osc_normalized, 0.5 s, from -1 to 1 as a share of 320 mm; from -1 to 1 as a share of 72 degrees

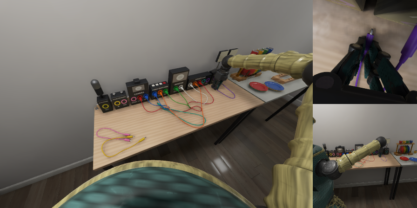R 924 -455 858, 1 1 -100, 42 -91 -1, 10. Base. Head 5 46. Camera 131 5 1415, 70 6 -72, 8 -100 0

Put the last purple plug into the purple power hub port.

[-0.002, 0.000, 0.147, 0.000, 0.000, 0.000, 1.00, 0.000, 0.000, 0.000, 0.000, 0.000]
